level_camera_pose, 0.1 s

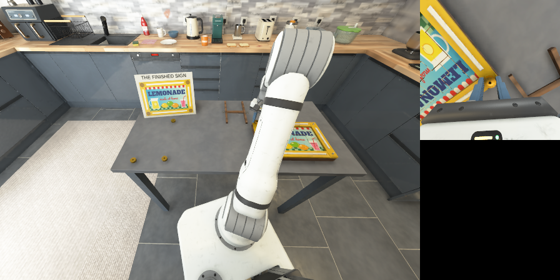R 266 539 588, 0 100 0, -83 0 55, 26. Base. Head -18 50. Camera 595, 0 77 64, 100 0 0
R566635397500600500417500555026 B500500500 E500500

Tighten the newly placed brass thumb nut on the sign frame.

R566635397500600500439500579000
